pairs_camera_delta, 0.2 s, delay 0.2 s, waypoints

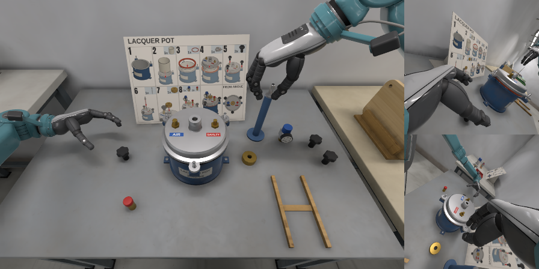R 142 -89 401, 0 64 77, -98 -14 11, 18, tips 15 30 124, 21 63 125, 4 63 125. L -290 -5 545, 86 51 -5, -44 68 -59, 92, tips 15 7 124, 21 -99 126, 4 -100 125. Base. Head 0 50. Camera 1282, 0 -64 -77

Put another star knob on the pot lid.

R: position x=+0 y=+0 z=+0 thumb thumb_x=+0 thumb_y=+0 thumb_z=+0 index index_x=+0 index_y=+0 index_z=+0 middle middle_x=+0 middle_y=-1 middle_z=+0 | L: position x=+7 y=+4 z=-2 rotation rx=+5.4 ry=-10.5 rz=+7.5 grip=-36 thumb thumb_x=+0 thumb_y=-20 thumb_z=+0 index index_x=+0 index_y=+18 index_z=+0 middle middle_x=+0 middle_y=+19 middle_z=+0 | head pan=+0.0 tilt=-0.5
